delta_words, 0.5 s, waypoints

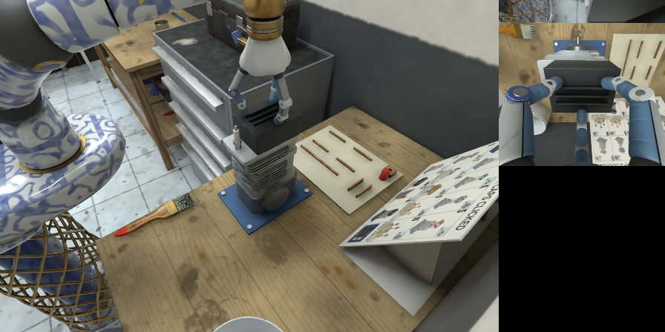R 18 332 472, 1 100 0, 100 -1 8, 67, tips 0 -42 147, 36 21 147, -36 21 147. Base. Camera 622, -3 73 68, 100 4 0

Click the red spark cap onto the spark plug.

R up 23 tipaway 0 open 1t500500500i501499500m500500500 B500500500
